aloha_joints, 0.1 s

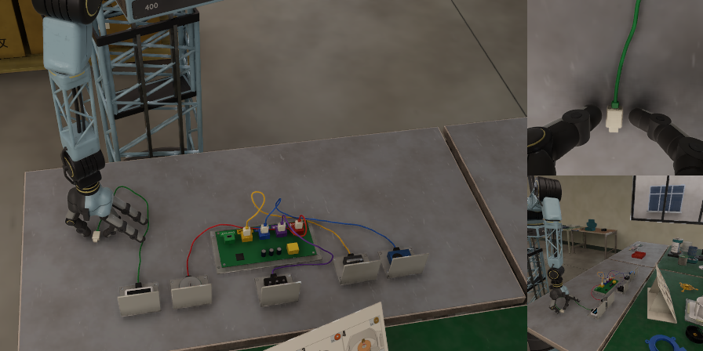R joints 39 71 -3 110 -52 -3 -51, 443 -356 23, 0 -2 -100, 46 89 -1, 30, tips 0 -28 176, 30 125 157, 0 26 178, -30 125 157. Torso joints 779. Camera 1680 -547 1569, -59 33 -74, 45 89 4
[0.687, 1.238, -0.060, 1.926, -0.901, -0.059, -0.896, 0.20, 0.000, -0.028, 0.176, 0.030, 0.125, 0.157, 0.000, 0.026, 0.178, -0.030, 0.125, 0.157, 0.779]

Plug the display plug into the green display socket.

[0.683, 1.241, -0.064, 1.926, -0.900, -0.065, -0.896, 0.17, 0.000, -0.024, 0.175, 0.030, 0.122, 0.159, 0.000, 0.022, 0.177, -0.030, 0.123, 0.158, 0.779]
